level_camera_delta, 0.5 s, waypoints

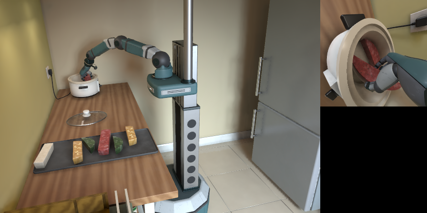R -624 585 2092, 13 81 57, -93 30 -22, 25, tips 15 23 124, 15 81 125, 6 45 63. Base. Camera 711, -1 38 92, 100 4 0

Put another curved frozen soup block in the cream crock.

R501551494500500500485t503525492i502474495m500500500
